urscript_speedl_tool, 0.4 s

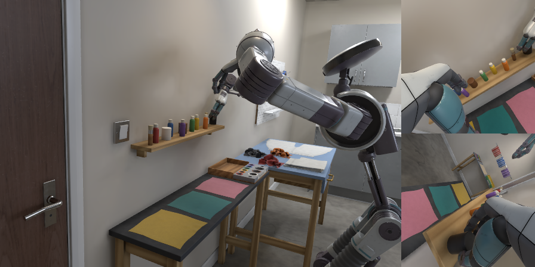R 94 249 1859, -42 91 6, -14 0 -99, 38, tips 22 27 153, 30 87 154, 6 84 154. L 147 70 1439, 0 100 0, 89 0 -46, 119, tips 21 14 152, 30 -130 154, 6 -130 154. Base. Camera 1437, 1 19 98, 100 -6 0

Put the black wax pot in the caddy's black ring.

speedl(in_tool([0.048, 0.006, -0.073, 0.05, 0.00, 0.11]), a=5) # right
rq_move(205) # right
set_thumb([0.000, 0.000, 0.000]) # right
set_index([0.000, 0.000, 0.000]) # right
set_middle([0.000, 0.000, 0.000]) # right
speedl(in_tool([0.000, 0.000, 0.000, 0.00, 0.00, 0.00]), a=5) # left
rq_move(0) # left
set_thumb([0.000, 0.000, 0.000]) # left
set_index([0.000, 0.000, 0.000]) # left
set_middle([0.000, 0.000, 0.000]) # left
set_base([0.000, 0.000, 0.000])
